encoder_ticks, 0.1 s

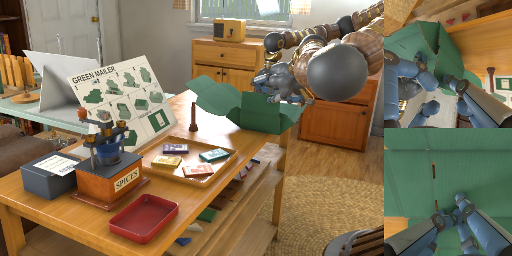R joints 43 64 -99 103 61 -87 15, 626 -128 31, 2 0 -100, 67 74 1, 0, tips 0 25 161, 30 7 189, -1 32 190, -32 7 189. L joints 69 70 -117 141 27 -59 18, 543 105 147, 53 -41 -74, -21 79 -58, 14, tips 0 -1 178, 34 0 132, 0 -34 132, -34 0 132. Torso joints 353. Base. Camera 165 1340 537, 46 -81 -37, -87 -50 0
2533,2771,923,3221,2745,1053,2221,0,0,25,161,30,7,189,-1,32,190,-32,7,189,2831,2841,720,3650,2358,1378,2252,14,0,-1,178,34,0,132,0,-34,132,-34,0,132,353,0,0,2048

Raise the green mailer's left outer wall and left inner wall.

2530,2765,918,3206,2749,1056,2216,0,0,27,160,41,11,189,-2,31,190,-35,1,190,2763,2805,746,3642,2340,1319,2281,14,0,-1,178,34,0,133,0,-35,133,-35,0,132,352,0,0,2048
